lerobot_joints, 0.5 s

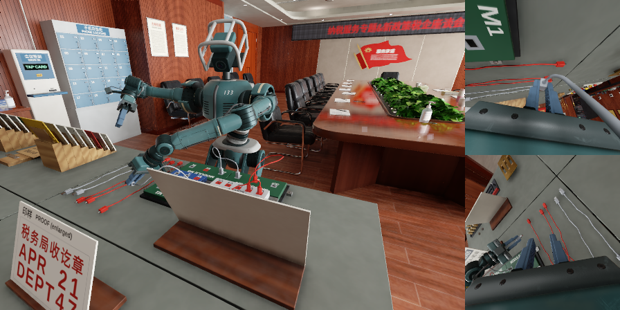R joints 115 79 -98 125 -100 69 76, 469 -306 265, 63 11 -77, -33 -86 -39, 30. L joints 90 8 -109 62 -64 31 126, 610 -102 97, 29 -64 -71, 93 3 36, 13. Torso joints 355. Base. Camera 1093 584 512, -82 -43 -38, -46 89 -1
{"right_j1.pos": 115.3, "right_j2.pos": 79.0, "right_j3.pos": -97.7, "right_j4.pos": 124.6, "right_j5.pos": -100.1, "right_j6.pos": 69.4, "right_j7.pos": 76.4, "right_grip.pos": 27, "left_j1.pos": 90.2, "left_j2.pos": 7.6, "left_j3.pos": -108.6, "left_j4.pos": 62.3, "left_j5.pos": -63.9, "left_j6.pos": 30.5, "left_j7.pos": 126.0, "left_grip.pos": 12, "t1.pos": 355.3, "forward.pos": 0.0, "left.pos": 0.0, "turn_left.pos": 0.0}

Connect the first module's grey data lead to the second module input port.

{"right_j1.pos": 115.3, "right_j2.pos": 78.9, "right_j3.pos": -97.7, "right_j4.pos": 124.6, "right_j5.pos": -100.2, "right_j6.pos": 69.5, "right_j7.pos": 76.5, "right_grip.pos": 27, "left_j1.pos": 91.0, "left_j2.pos": 21.4, "left_j3.pos": -98.7, "left_j4.pos": 73.6, "left_j5.pos": -65.7, "left_j6.pos": 41.5, "left_j7.pos": 82.2, "left_grip.pos": 0, "t1.pos": 355.3, "forward.pos": -0.1, "left.pos": 0.0, "turn_left.pos": 0.0}
